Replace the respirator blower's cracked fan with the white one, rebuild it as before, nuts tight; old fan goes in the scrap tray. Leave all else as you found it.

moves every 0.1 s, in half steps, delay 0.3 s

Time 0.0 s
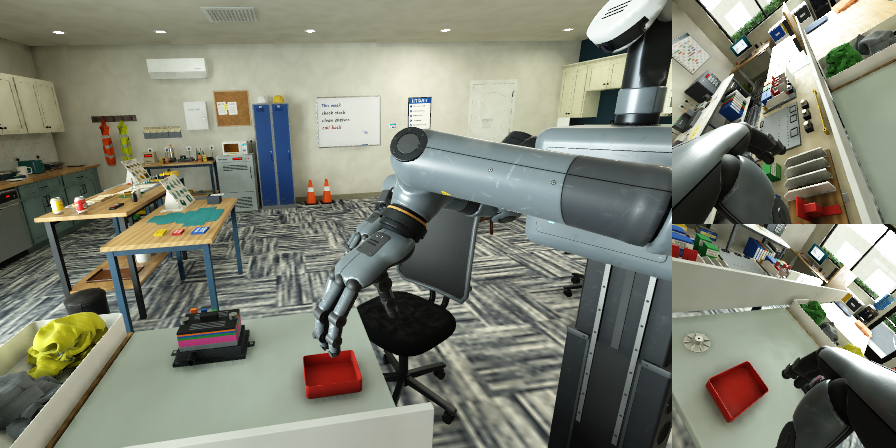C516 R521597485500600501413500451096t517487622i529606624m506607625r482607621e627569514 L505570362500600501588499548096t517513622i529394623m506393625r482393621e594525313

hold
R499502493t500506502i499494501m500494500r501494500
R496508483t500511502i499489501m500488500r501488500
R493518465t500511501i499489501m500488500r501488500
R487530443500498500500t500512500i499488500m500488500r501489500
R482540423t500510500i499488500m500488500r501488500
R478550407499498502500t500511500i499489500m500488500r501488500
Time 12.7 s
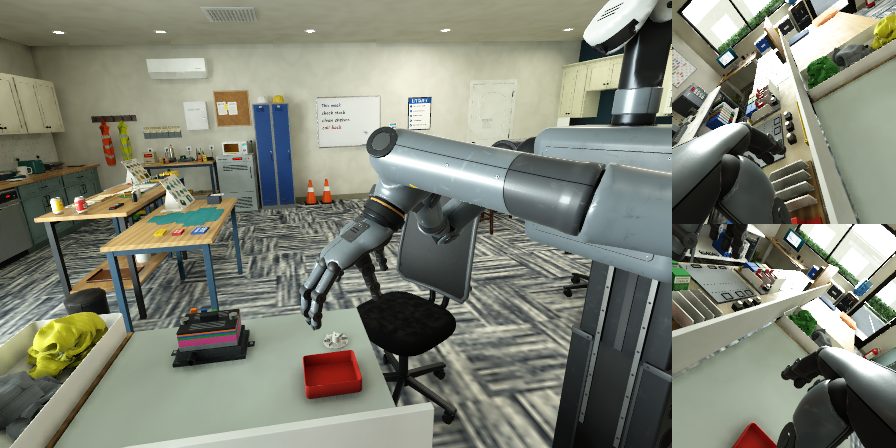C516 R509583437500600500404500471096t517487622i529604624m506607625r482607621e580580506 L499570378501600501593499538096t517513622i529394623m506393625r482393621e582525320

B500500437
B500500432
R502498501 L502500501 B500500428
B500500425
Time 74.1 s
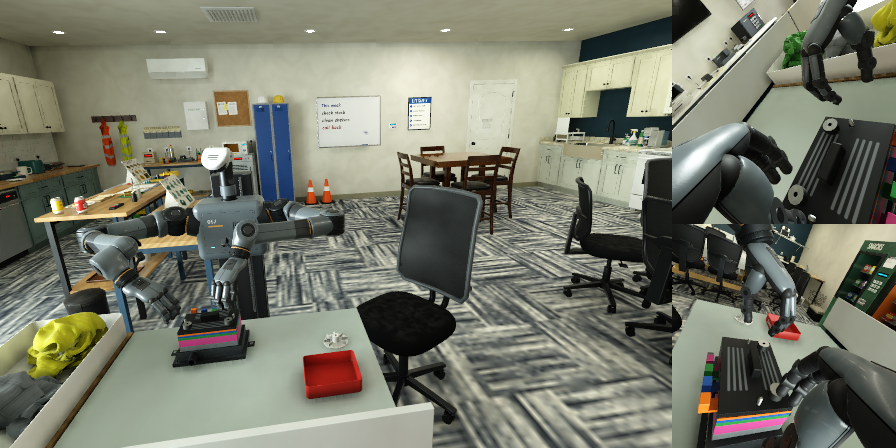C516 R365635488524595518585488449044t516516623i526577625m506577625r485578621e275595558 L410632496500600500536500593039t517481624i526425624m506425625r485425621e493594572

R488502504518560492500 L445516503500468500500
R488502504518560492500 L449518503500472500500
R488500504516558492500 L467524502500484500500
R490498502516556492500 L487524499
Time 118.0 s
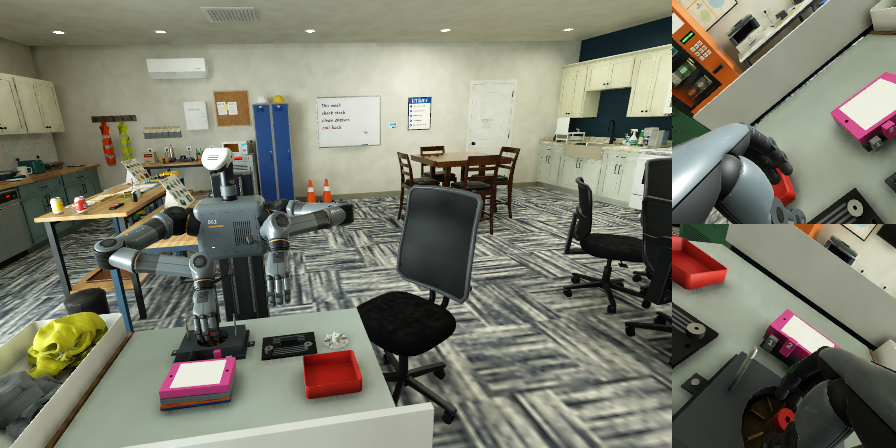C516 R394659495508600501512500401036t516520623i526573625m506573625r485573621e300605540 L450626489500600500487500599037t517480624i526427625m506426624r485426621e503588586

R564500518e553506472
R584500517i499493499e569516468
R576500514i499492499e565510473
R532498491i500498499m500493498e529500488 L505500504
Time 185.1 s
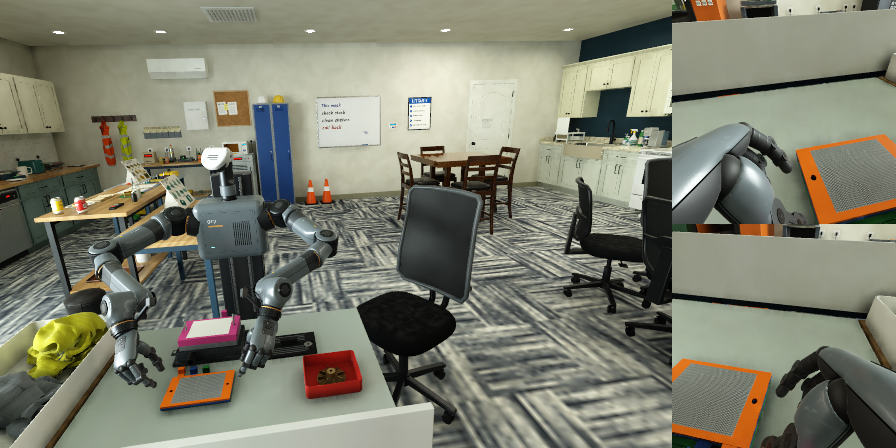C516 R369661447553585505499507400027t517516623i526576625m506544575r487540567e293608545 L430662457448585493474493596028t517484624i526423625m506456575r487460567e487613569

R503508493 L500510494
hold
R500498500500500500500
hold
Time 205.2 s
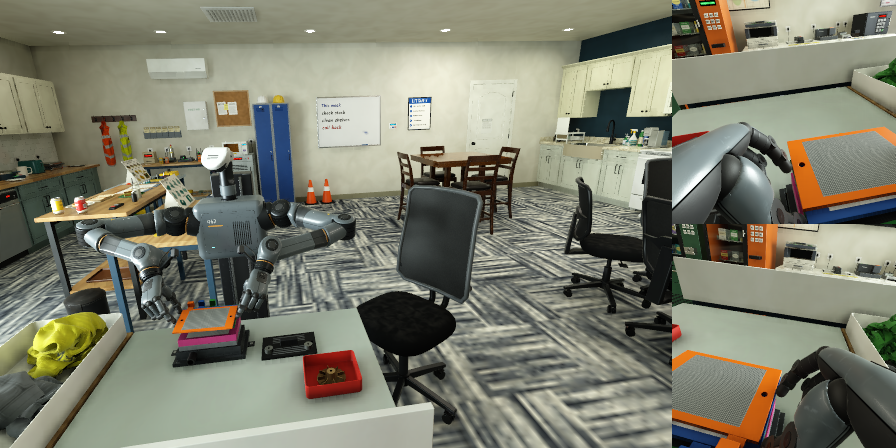C516 R368640492548588498498499400027t517516624i526577625m506544575r487540567e269593567 L420642500451586487473500596028t517484623i526423625m506456575r487460567e505604592

R513496505497502512500 L486494503501496487500e487490473
R513498505497502512500e515498478 L486494503501498487500e485492472
R513498505498502510500t509497500 L486494503500498489500t510502501e488496478
R512496503500502506500 L488496502500498494500e490500483
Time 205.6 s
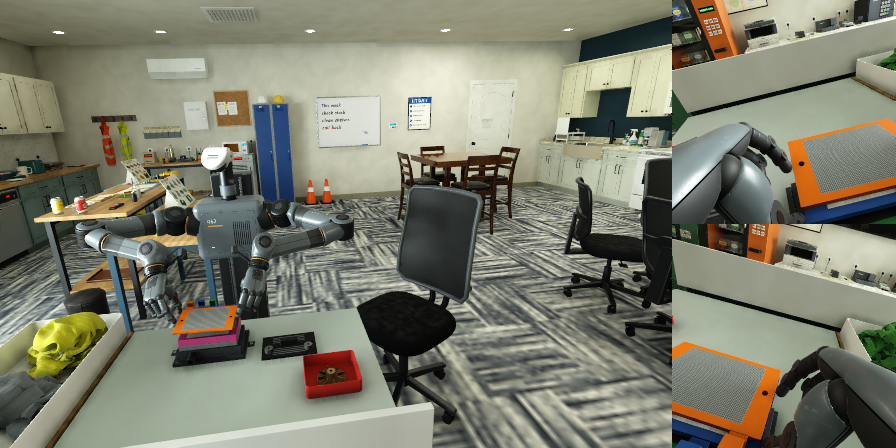C516 R368640492538593497497498400027t517516624i526577625m506544575r487540567e271593564 L419642500461591488473501596028t517484623i526423625m506456575r487460567e503603588

R511498505500502504500 L488496502499498497500
R509498504
hold
L490496504499498502500
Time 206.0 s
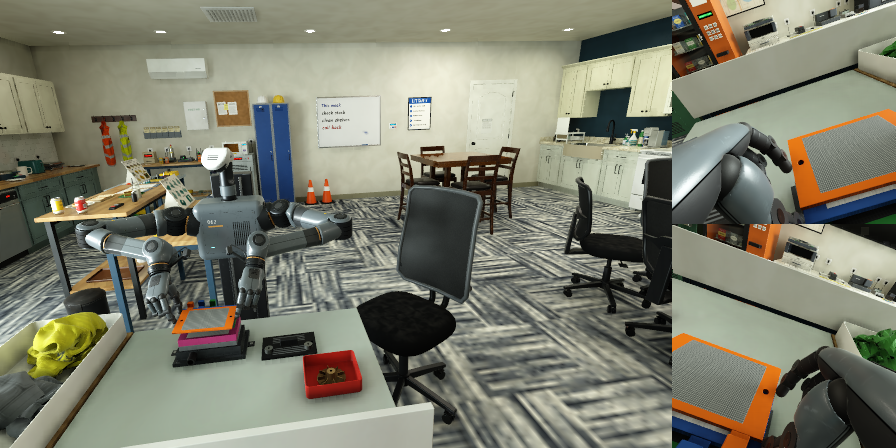C516 R368640492530595496497497400028t517516624i526577625m506544575r487540567e274593560 L419642500469595489473503596028t517484624i526423625m506456575r487460567e501602584

Rt509498500
Lt509502500
R509498504499502502500 L488496502498496499500
R511498505498504506500 L488496502500494496500
R511496505498506506500 L488496504501494492500
R511496505497504507500t508498500 L488496504499494491500
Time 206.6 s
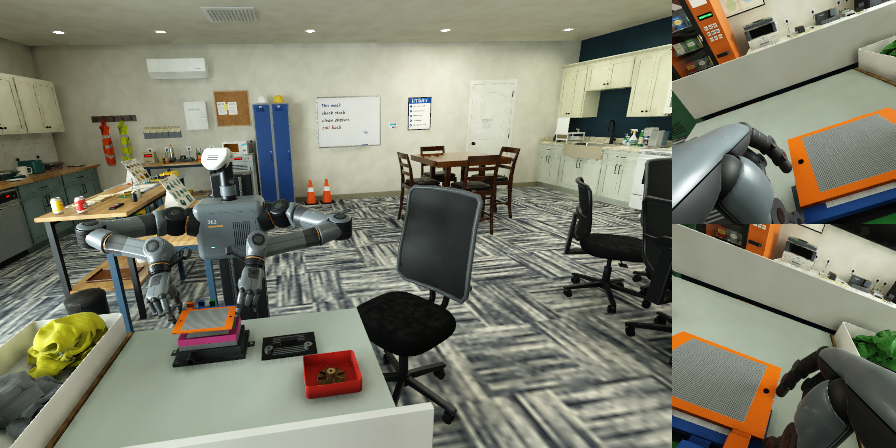C516 R368640492529596496497497400028t517516624i526577625m506544575r487540567e274593560 L419642500470595489473503596027t517484624i526423625m506456575r487460567e501602583

R511498505497502507500 L489496506497494492500
R510500506496502505500 L488496508496494494500
L488496508496496498500
R508498506496500498500 L488498508495496502500t508503501
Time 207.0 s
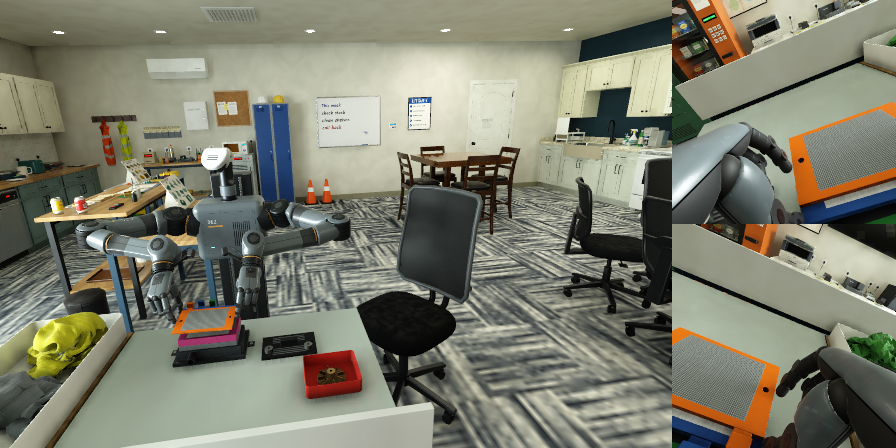C516 R369640492522597494495495400028t517516623i526577625m506544575r487540567e276593557 L419642501478597488470504595028t517484623i526423625m506456575r487460567e499601580

R508498506 L490498509
R508498506499500497500 L490498509497498501500
R508498506499500497500t508498501 L489496506497498501500t508506500
hold
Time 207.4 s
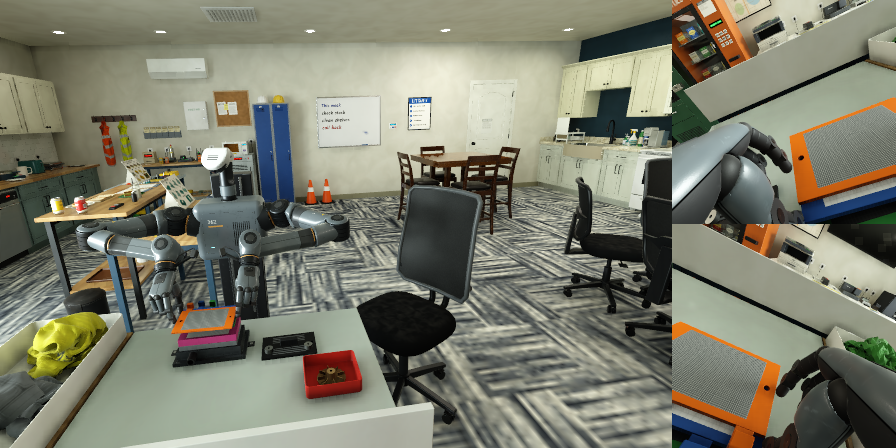C516 R369640492520598491495492400028t517516623i526577625m506544575r487540567e276594557 L419642501480597486468507595026t518482623i526423625m506456575r487460567e499602580

Lt507506500
hold
hold
Rt508496500
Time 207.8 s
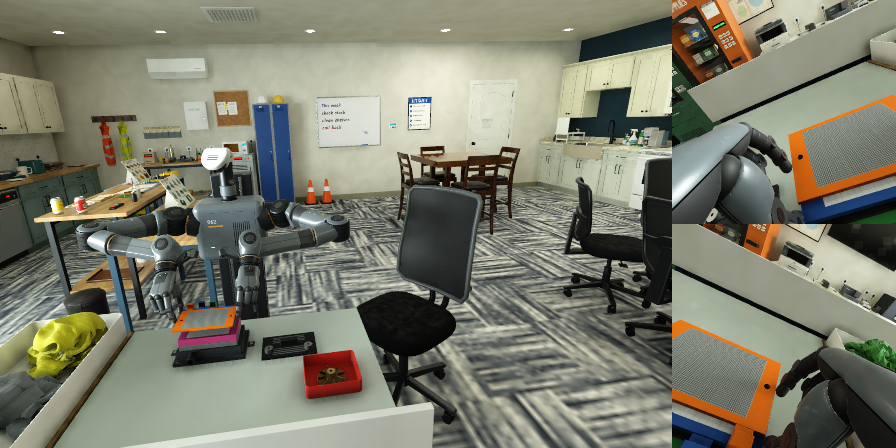C516 R369640492520598491496491400027t517517623i526577625m506544575r487540567e276594557 L419642502481597485468508594026t518482623i526423625m506456575r487460567e499602580

hold
Lt508504501
hold
Lt508503501
Rt508496501
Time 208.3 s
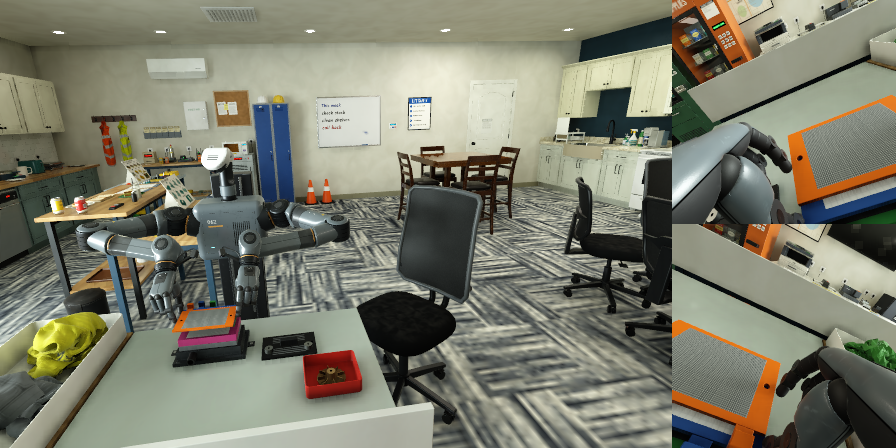C516 R369640492520598491496491400027t517517623i526577625m506544575r487540567e276594557 L419642502481597485468508594028t517485623i526423625m506456575r487460567e499602580

hold
hold
hold
Rt508497500 Lt508502500
hold
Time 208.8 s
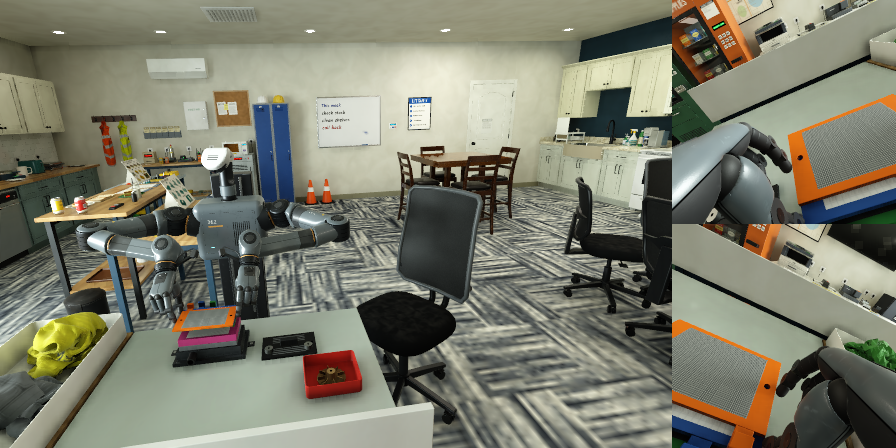C516 R369640493520598491496491400028t517516624i526577625m506544575r487540567e276594558 L419642502481597485468508594028t517485624i526423625m506456575r487460567e499602580

hold
R508500501503500499500
R508500501507500499500
R510500502509500499500 L488496502497502503500
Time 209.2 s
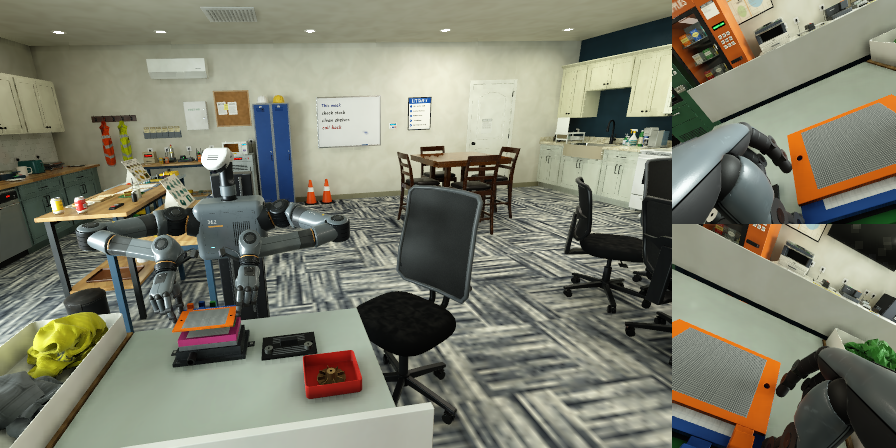C516 R369640493520598491496491400028t517515624i526577625m506544575r487540567e276594557 L419642502481597485468508594028t517484624i526423625m506456575r487460567e499602580

R510500502507498499500t508498500 L488496502497504501500
R512498503503498499500 L488496502499506502500
R511498505501498498500 L486496503499506502500t508501500
R510498506t504499500i500499500
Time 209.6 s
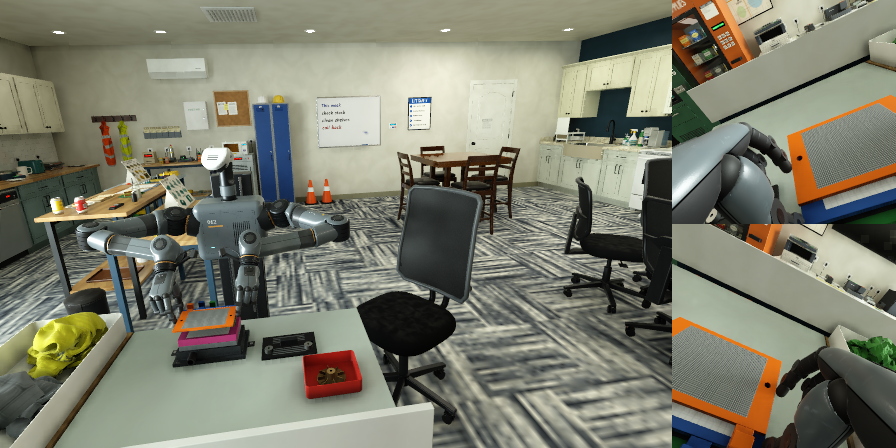C516 R369640492520598495497495400028t517515624i526577625m506544575r487540567e277593557 L419642502481597485469509595028t517485624i526423625m506456575r487460567e499602580

R510498508t501504500i500496500m500500498r500500499 L487496505
Rt500504500m500500497r500500497 L489496506i500501501
R510498506 L489496506t507501500
Ri500495499m500500497r500500497
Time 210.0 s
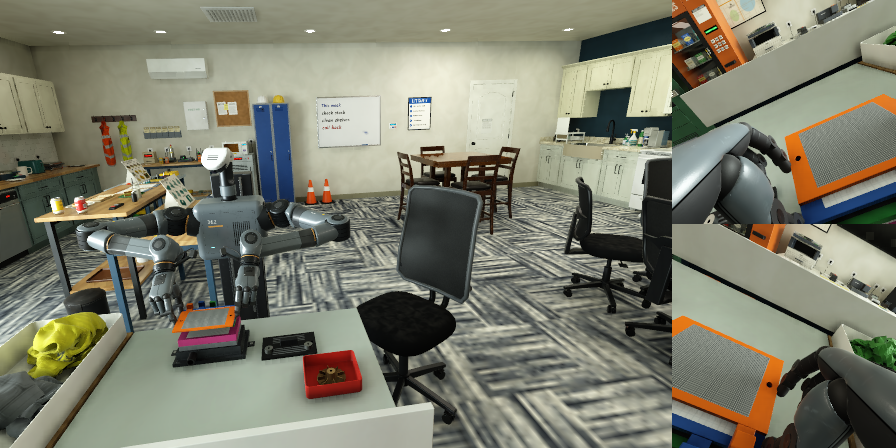C516 R369640492519598497498497400028t517516623i526577625m506544575r487540567e277593557 L418642502481597486473508596028t517484624i526423625m506456575r487460567e499602580

Ri500497499m500500497 Lt506500500
Rt502499500i500498500m500500498
Lt505500501
Rt502498500i500500501m500500501 Li500499499
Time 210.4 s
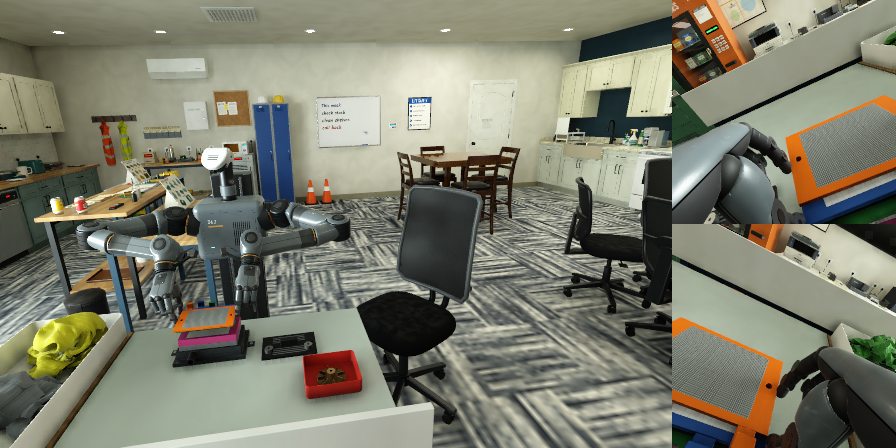C516 R369640493520598496497497400023t515520623i526575625m506544571r487540563e277593557 L418642503481597486472508596028t518485623i526424626m506456575r487460567e500602581

R508498506r500500501 Lt504499500
R510498508m500500502 L488498504499504502500
R509498510500500500500 L487496505t504499500
R509498515r500500501 L489496506497504503500
R509498515501500498500t502497501m500500501 L491496507497504503500t500497500i500502500m500500499r500500499
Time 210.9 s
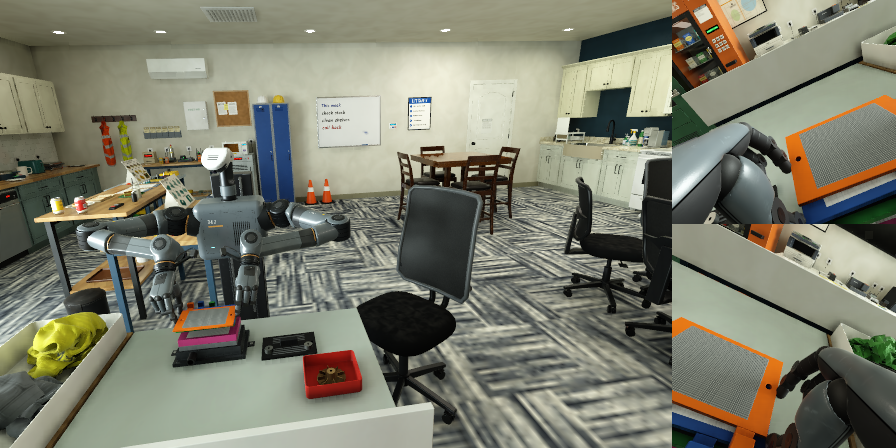C516 R369640493520598496497497400022t515520623i526575625m506544571r487540563e277593557 L418642503481597486472508596028t518485624i526424625m506456575r487460567e499602580

R509500515 L490496509t500496500i500503500m500500497r500500497
R508500512 L489498506499504502500t499496500
R510502508499498497500 Li500504500m500500497r500500497
R509502504r500500501 L490500504m500500497r500500497
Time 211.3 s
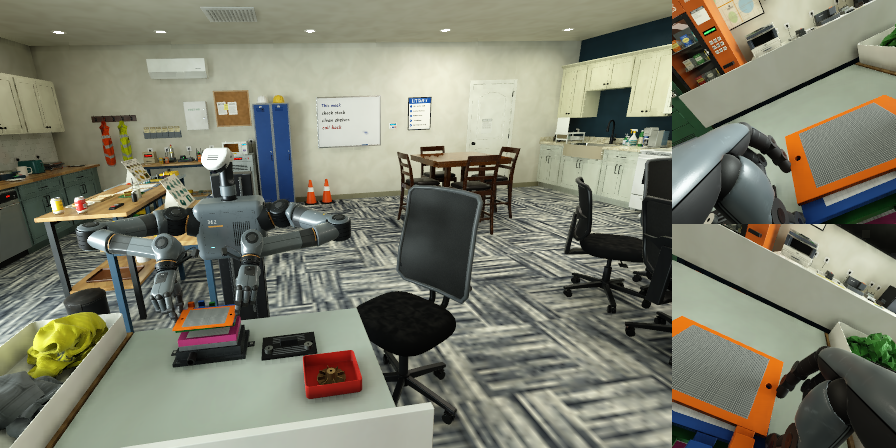C516 R369640495519598496495497400023t515520623i526575625m506544572r487540564e276593557 L418642504480597486474509596028t517484624i526423625m506456575r487460567e500602582

R509502504501498498500 L488500504
Lt501500500
R509502504 L488500504t501501500i500502500
Lm500500501r500500501
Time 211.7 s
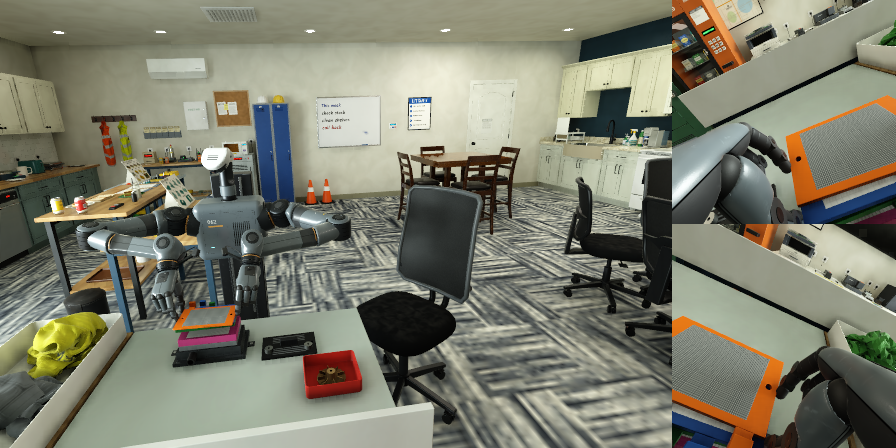C516 R369641496519598496495497400024t515518623i526574625m506544573r487540565e276594557 L418642504480597486474508596024t516481624i526424625m506456571r487460563e500602582

Li500501500
R510500502 Lr500500502
Lm500500501
Lt501501500m500500501
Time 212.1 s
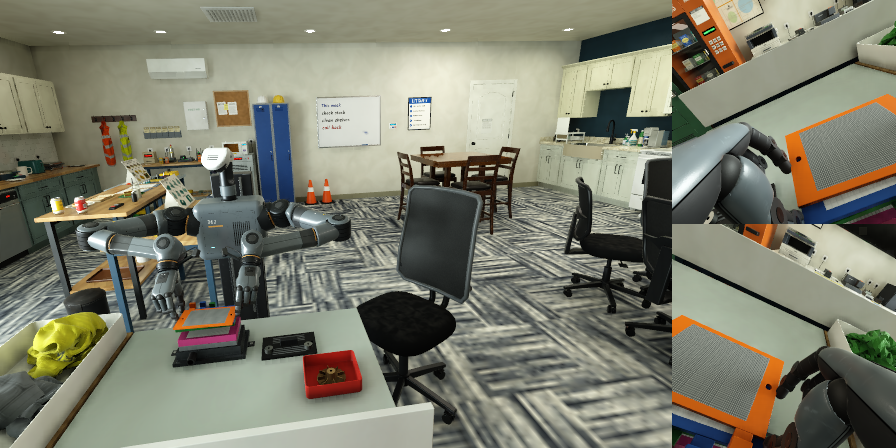C516 R369641496519598496494497400024t515518623i526574625m506544573r487540565e276594557 L418643504480597486474509596024t516481624i526424625m506456571r487460563e500602582

R508500501499494497500 L490498502499508502500
R507500503499490497500 L492498503499510502500m500500501
R507500503500490500500 L491498505499510502500r500500501
R507500505500490500500 L489498506
L487496510t500502500i500499500m500500503r500500503
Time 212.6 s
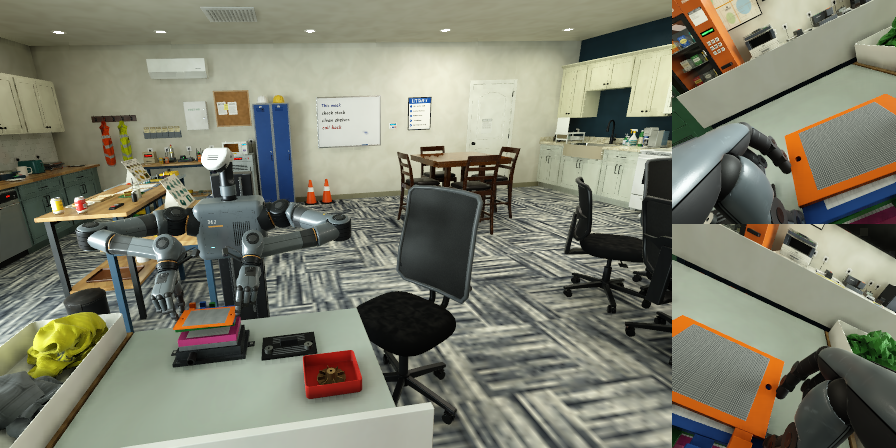C516 R369641496520598496496497400024t516518624i526574625m506544573r487540565e276594557 L418643504480597486476509597025t517482624i526424625m506456572r487460564e500602582

R506498507501494498500 L486496514499502502500r500500502
R506498511501492498500 L488494514i500501500m500500502
R506496511i500499499 L487494516497500501500i500503500
R506494511501494498500t500499500i500499499m500500502r500500502 L487490516i500505500
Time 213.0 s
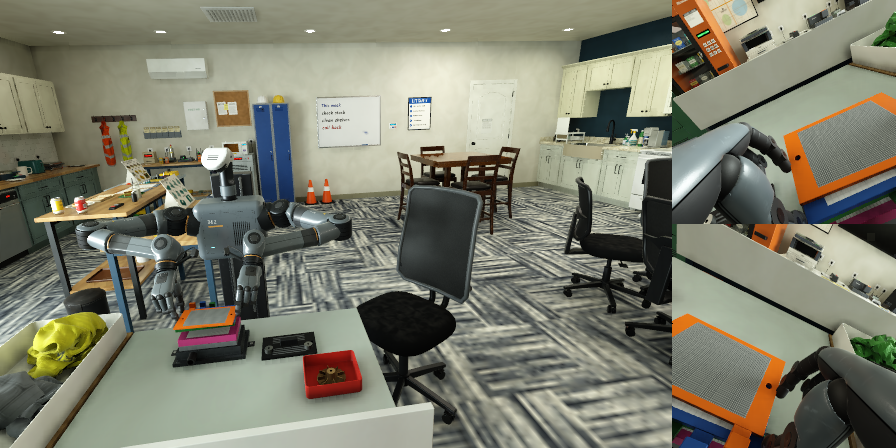C516 R368641496519598497500497400025t517518624i526576625m506544573r487540565e275593559 L418643505480597487477508597028t517483624i526421625m506456575r487460566e501602583

R506492511501492498500 L488488514499502502500
R507490509t500499500m500500502 L488488513499502502500i500504500
R508490506 L488490508
R508492506 L489490506
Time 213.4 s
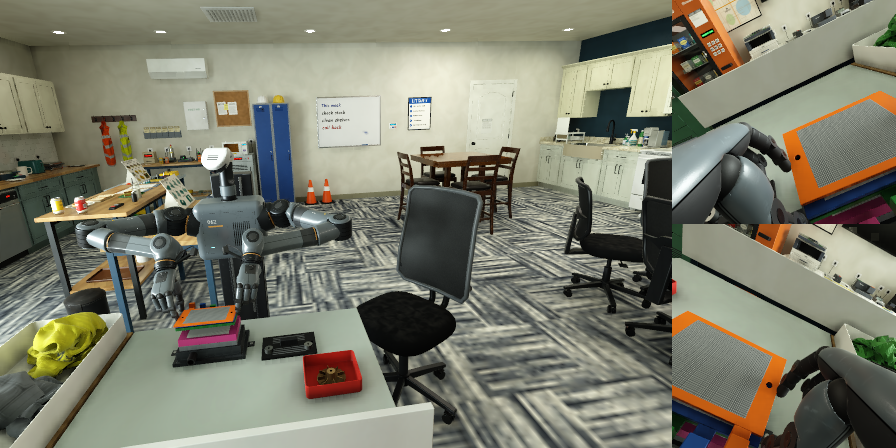C516 R368641498519598498502497400026t517517624i526577625m506544573r487540566e274592559 L418642508480597486476509597028t517484624i526422625m506456575r487460567e501602583

R507494503 L490492502499502502500
hold
Li500499500
hold
